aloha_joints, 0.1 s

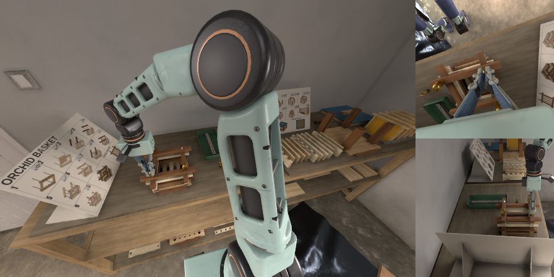R joints -7 20 36 104 -13 60 50, 397 272 163, 0 0 -100, 3 100 0, 5. Torso joints 303. Base. Camera 4 117 630, 75 -17 -64, -22 -98 0
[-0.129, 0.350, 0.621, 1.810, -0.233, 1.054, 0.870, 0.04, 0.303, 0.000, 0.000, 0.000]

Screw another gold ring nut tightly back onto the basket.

[-0.130, 0.347, 0.619, 1.813, -0.231, 1.054, 0.883, 0.21, 0.303, 0.000, 0.000, 0.000]
